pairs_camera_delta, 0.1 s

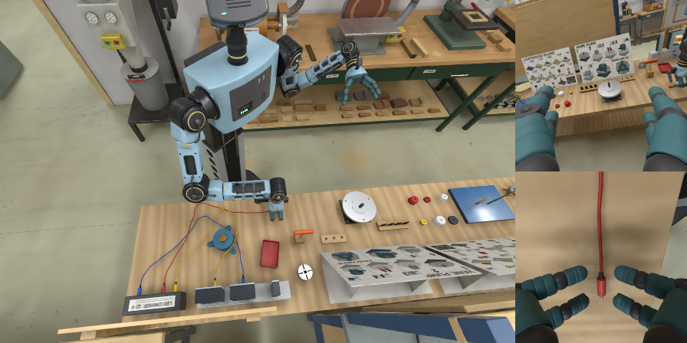R 79 180 1092, 1 52 85, -7 -85 52, 26, tips 19 -21 109, 19 21 109, -19 21 109, -19 -22 109. L 433 -314 990, 11 97 -20, -98 15 15, 112, tips 19 66 131, 19 -66 131, -19 -66 131, -19 66 131. Base. Camera 1051, 1 -51 -86

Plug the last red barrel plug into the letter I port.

R: position x=-2 y=+11 z=+20 rotation rx=+0.6 ry=-2.7 rz=+1.1 grip=-1 thumb thumb_x=+0 thumb_y=+0 thumb_z=+0 index index_x=+0 index_y=+0 index_z=+0 middle middle_x=+0 middle_y=+0 middle_z=+0 ring ring_x=+0 ring_y=+0 ring_z=+0 | L: position x=+0 y=+0 z=+0 rotation rx=+0.0 ry=+0.1 rz=+0.0 | base forward=+0 left=+0 turn_left=+0.0
